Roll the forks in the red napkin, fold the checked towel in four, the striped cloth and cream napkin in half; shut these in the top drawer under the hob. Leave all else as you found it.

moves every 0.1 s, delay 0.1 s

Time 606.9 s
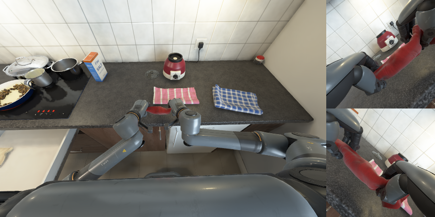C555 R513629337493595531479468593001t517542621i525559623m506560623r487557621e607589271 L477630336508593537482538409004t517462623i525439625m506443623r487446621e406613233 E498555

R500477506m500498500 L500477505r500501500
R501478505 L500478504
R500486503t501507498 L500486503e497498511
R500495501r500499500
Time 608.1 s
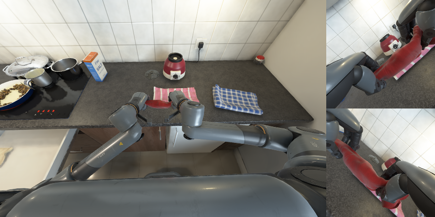C555 R513619339493595531479468593000t517542622i525558624m506559624r487555621e608586275 L477620338507593537482538409004t517462623i525440625m506443623r487446621e405612241 E498555

Rt502510496i499493497r500499500 B500500504
B500500507
B500500509
B500500511
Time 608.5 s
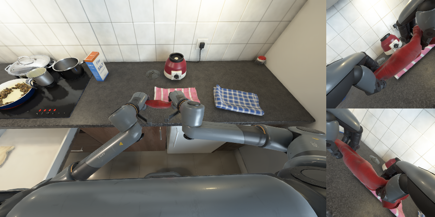C555 R513619339493595531479468593000t517542622i525558624m506559624r487554621e608586274 L477620338507593537482538409004t517462623i525439625m506443623r487446621e405612241 E498555

B500500513
B500500514
B500500515
B500500516
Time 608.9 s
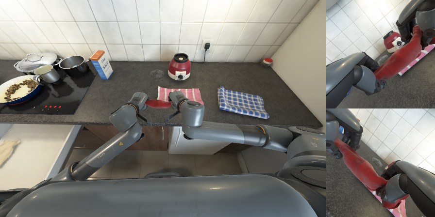C555 R513619339493595531479468593000t517542622i525558624m506559624r487554621e608586274 L477620338507593537482538409004t517462623i525439625m506443623r487446621e405612241 E498555

B500500517
B500500517
B500500517
B500500517
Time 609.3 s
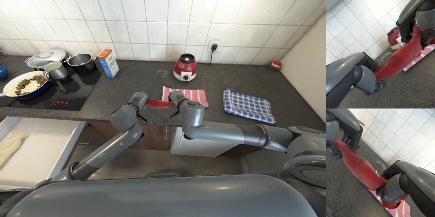C555 R513619339493595531479468593000t517542622i525558624m506559624r487554621e608586274 L477620338507593537482538409004t517462623i525439625m506443623r487446621e405612241 E498555

B500500516
B500500515
B500500514
B500500513
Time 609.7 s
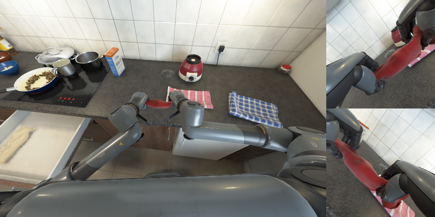C555 R513619339493595531479468593000t517542622i525558624m506559624r487554621e608586275 L477620338507593537482538409004t517462623i525439625m506443623r487446621e405612241 E498555

B500500512
B500500510
B500500508
B500500506
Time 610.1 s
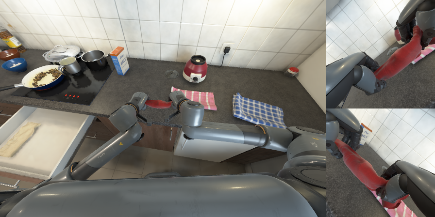C555 R513619339493595531479468593000t517542622i525558624m506559624r487554621e608586274 L477620338507593537482538409004t517462623i525439625m506443623r487446621e405612241 E498555

B500500504
hold
B500500501
B500500503
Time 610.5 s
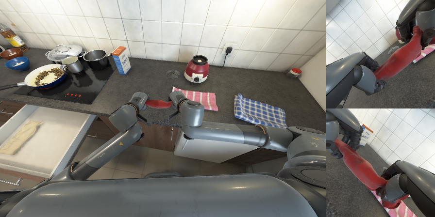C555 R513619339493595531479468593000t517542622i525558624m506559624r487554621e608586275 L477620338507593537482538409004t517462623i525439625m506443623r487446621e405612241 E498555

B500500505
B500500508
B500500510
B500500512
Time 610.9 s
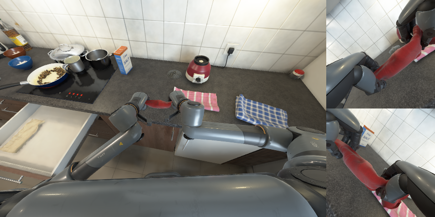C555 R513619339493595531479468593000t517542622i525558624m506559624r487554621e608586274 L477620338507593537482538409004t517462623i525439625m506443623r487446621e405612241 E498555

B500500513
B500500514
B500500515
B500500516
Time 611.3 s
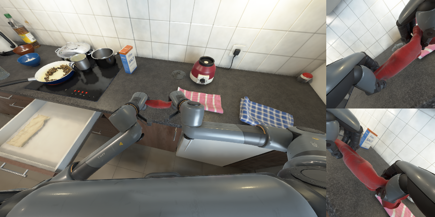C555 R513619339493595531479468593000t517542622i525558624m506559624r487554621e608586274 L477620338507593537482538409004t517462623i525439625m506443623r487446621e405612241 E498555

B500500517
B500500517
B500500517
B500500516
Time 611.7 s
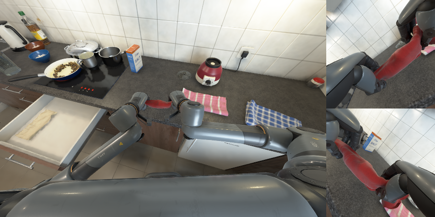C555 R513619339493595531479468593000t517542622i525558624m506559624r487554621e608586274 L477620338507593537482538409004t517462623i525439625m506443623r487446621e405612241 E498555

B500500516
B500500515
B500500514
B500500512
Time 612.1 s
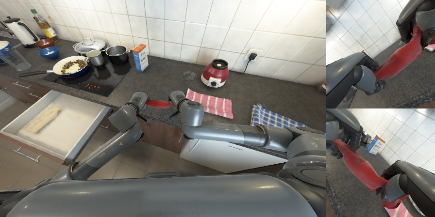C555 R513619339493595531479468593000t517542622i525558624m506559624r487554621e608586274 L477620338507593537482538409004t517462623i525439625m506443623r487446621e405612241 E498555

B500500510
B500500508
B500500506
hold
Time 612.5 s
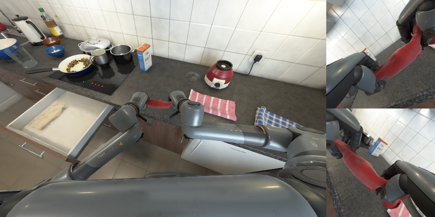C555 R513619339493595531479468593000t517542622i525558624m506559624r487554621e608586274 L477620338507593537482538409004t517462623i525439625m506443623r487446621e405612241 E498555

B500500501
B500500501
B500500503
B500500505
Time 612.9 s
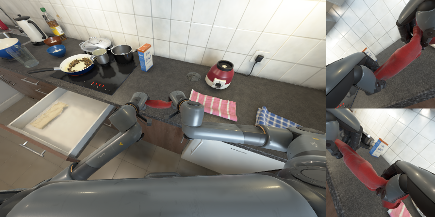C555 R513619339493595531479468593000t517542622i525558624m506559624r487554621e608586274 L477620338507593537482538409004t517462623i525439625m506443623r487446621e405612241 E498555

B500500508
B500500510
B500500512
B500500513
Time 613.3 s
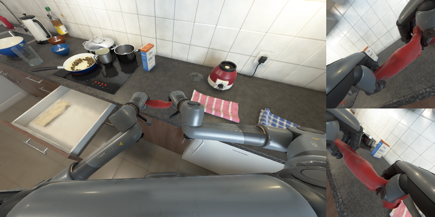C555 R513619339493595531479468593000t517542622i525558624m506559624r487554621e608586274 L477620338507593537482538409004t517462623i525439625m506443623r487446621e405612241 E498555

B500500514
B500500515
B500500516
B500500517
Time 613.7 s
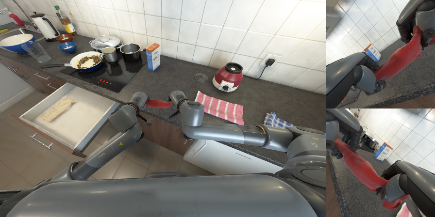C555 R513619339493595531479468593000t517542622i525558624m506559624r487554621e608586275 L477620338507593537482538409004t517462623i525439625m506443623r487446621e405612241 E498555

B500500517
B500500517
B500500517
B500500516
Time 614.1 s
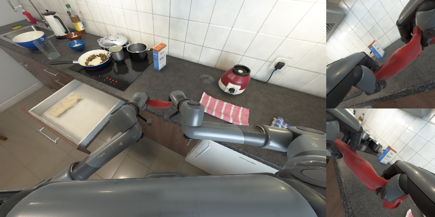C555 R513619339493595531479468593000t517542622i525558624m506559624r487554621e608586274 L477620338507593537482538409004t517462623i525439625m506443623r487446621e405612241 E498555

B500500515
B500500513
B500500512
B500500510
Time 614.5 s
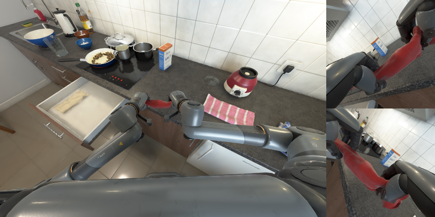C555 R513619339493595531479468593000t517542622i525558624m506559624r487554621e608586274 L477620338507593537482538409004t517462623i525439625m506443623r487446621e405612241 E498555

B500500508
B500500506
B500500504
hold
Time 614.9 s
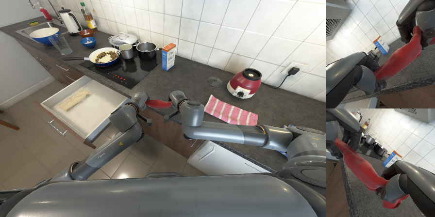C555 R513619339493595531479468593000t517542622i524558624m506559624r487554621e608586274 L477620338507593537482538409004t517462623i525439625m506443623r487446621e405612241 E498555

B500500501
B500500502
B500500505
B500500508
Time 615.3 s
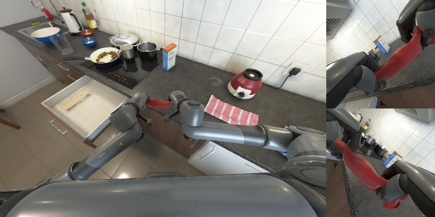C555 R513619339493595531479468593000t517542622i525558624m506559624r487554621e608586275 L477620338507593537482538409004t517462623i525439625m506443623r487446621e405612241 E498555

B500500510
B500500511
B500500513
B500500514
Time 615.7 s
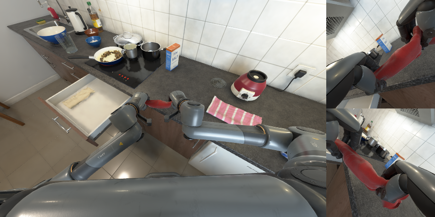C555 R513619339493595531479468593000t517542622i524558624m506559624r487554621e608586274 L477620338507593537482538409004t517462623i525439625m506443623r487446621e405612241 E498555

B500500515
B500500516
B500500517
B500500517
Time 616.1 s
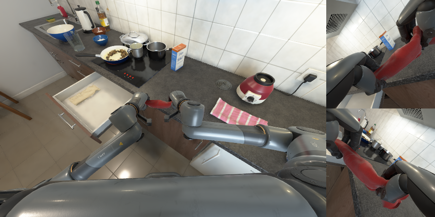C555 R513619339493595531479468593000t517542622i524558624m506559624r487554621e608586274 L477620338507593537482538409004t517462623i525439625m506443623r487446621e405612241 E498555

B500500517
B500500517
B500500516
B500500515
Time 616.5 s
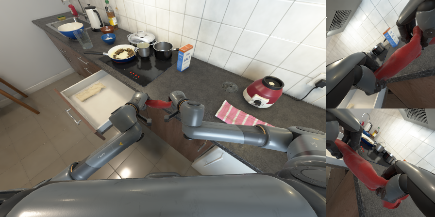C555 R513619339493595531479468593000t517542622i524558624m506559624r487554621e608586275 L477620338507593537482538409004t517462623i525439625m506443623r487446621e405612241 E498555

B500500514
B500500512
B500500511
B500500509
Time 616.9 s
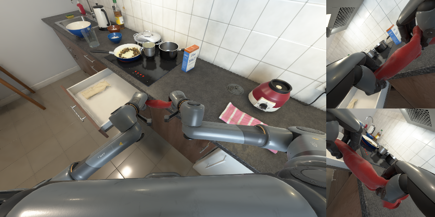C555 R513619339493595531479468593000t517542622i524558624m506559624r487554621e608586274 L477620338507593537482538409004t517462623i525439625m506443623r487446621e405612241 E498555

B500500507
B500500505
hold
hold
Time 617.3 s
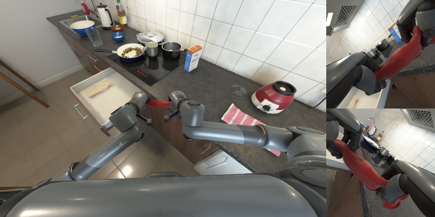C555 R513619339493595531479468593000t517542622i524558624m506559624r487554621e608586274 L477620338507593537482538409004t517462623i525439625m506443623r487446621e405612241 E498555

B500500501
B500500504
B500500507
B500500509
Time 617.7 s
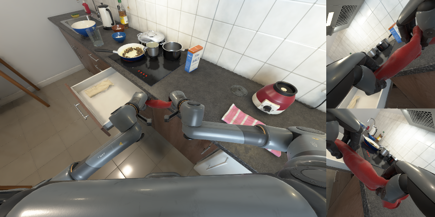C555 R513619339493595531479468593000t517542622i524558624m506559624r487554621e608586274 L477620338507593537482538409004t517462623i525439625m506443623r487446621e405612241 E498555

B500500510
B500500512
B500500514
B500500515
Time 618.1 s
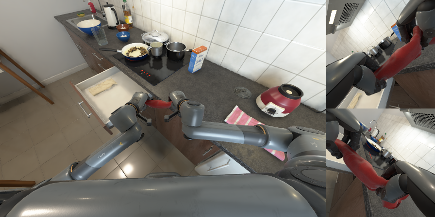C555 R513619339493595531479468593000t517542622i524558624m506559624r487554621e608586275 L477620338507593537482538409004t517462623i525439625m506443623r487446621e405612241 E498555

B500500516
B500500517
B500500517
B500500517
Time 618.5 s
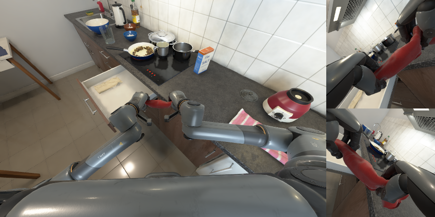C555 R513619339493595531479468593000t517542622i524558624m506559624r487554621e608586274 L477620338507593537482538409004t517462623i525439625m506443623r487446621e405612241 E498555

B500500517
B500500516
B500500515
B500500514
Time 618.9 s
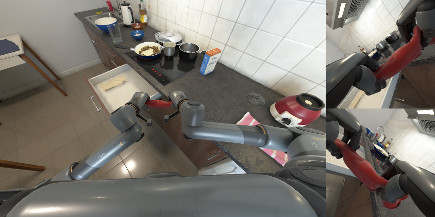C555 R513619339493595531479468593000t517542622i524558624m506559624r487554621e608586274 L477620338507593537482538409004t517462623i525439625m506443623r487446621e405612241 E498555

B500500513
B500500512
B500500510
B500500508
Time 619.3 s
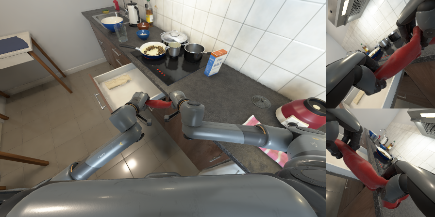C555 R513619339493595531479468593000t517542622i524558624m506559624r487554621e608586274 L477620338507593537482538409004t517462623i525439625m506443623r487446621e405612241 E498555

B500500506
hold
B500500501
B500500501
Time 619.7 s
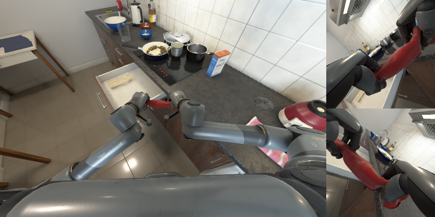C555 R513619339493595531479468593000t517542622i524558624m506559624r487554621e608586275 L477620338507593537482538409004t517462623i525439625m506443623r487446621e405612241 E498555

B500500503
B500500505
B500500508
B500500510
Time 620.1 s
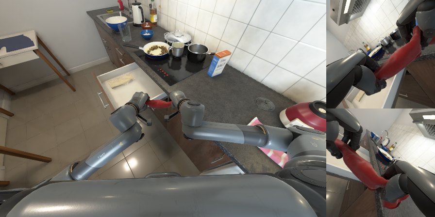C555 R513619339493595531479468593000t517542622i524558624m506559624r487554621e608586274 L477620338507593537482538409004t517462623i525439625m506443623r487446621e405612241 E498555

B500500512
B500500513
B500500515
B500500516
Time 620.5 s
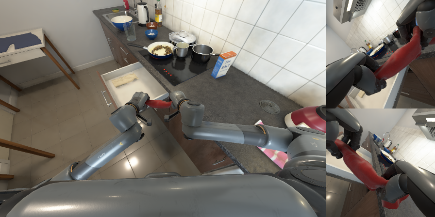C555 R513619339493595531479468593000t517542622i524558624m506559624r487554621e608586274 L477620338507593537482538409004t517462623i525439625m506443623r487446621e405612241 E498555

B500500516
B500500516
B500500517
B500500517
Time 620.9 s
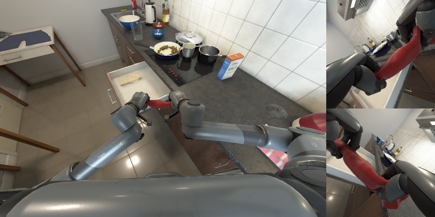C555 R513619339493595531479468593000t517542622i524558624m506559624r487554621e608586274 L477620338507593537482538409004t517462623i525439625m506443623r487446621e405612241 E498555

B500500517
B500500516
B500500515
B500500513
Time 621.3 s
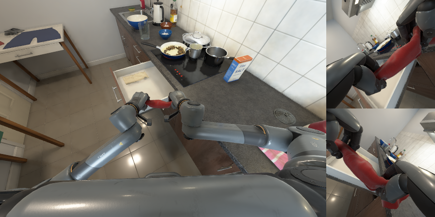C555 R513619339493595531479468593000t517542622i524558624m506559624r487554621e608586275 L477620338507593537482538409004t517462623i525439625m506443623r487446621e405612241 E498555

B500500512
B500500511
B500500509
B500500507
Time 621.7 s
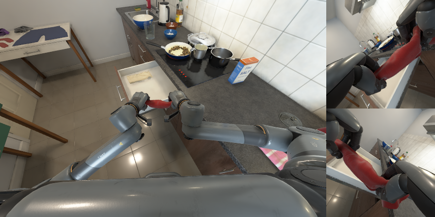C555 R513619339493595531479468593000t517542622i524558624m506559624r487554621e608586275 L477620338507593537482538409004t517462623i525439625m506443623r487446621e405612241 E498555

B500500505
hold
hold
B500500501
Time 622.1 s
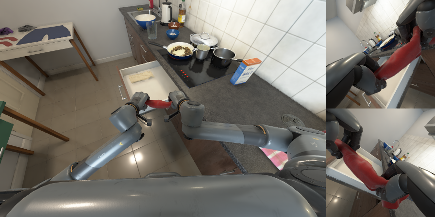C555 R513619339493595531479468593000t517542622i524558624m506559624r487554621e608586275 L477620338507593537482538409004t517462623i525439625m506443623r487446621e405612241 E498555

B500500504
B500500507
B500500509
B500500511
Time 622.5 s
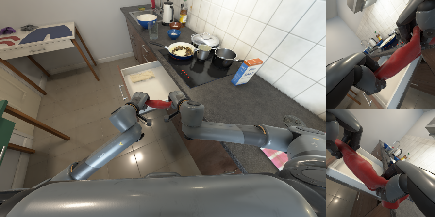C555 R513619339493595531479468593000t517542622i524558624m506559624r487554621e608586274 L477620338507593537482538409004t517462623i525439625m506443623r487446621e405612241 E498555

B500500512
B500500514
B500500515
B500500516
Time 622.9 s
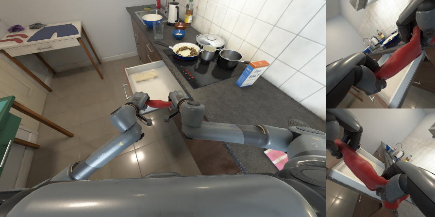C555 R513619339493595531479468593000t517542622i524558624m506559624r487554621e608586274 L477620338507593537482538409004t517462623i525439625m506443623r487446621e405612241 E498555

B500500517
B500500517
B500500517
B500500516
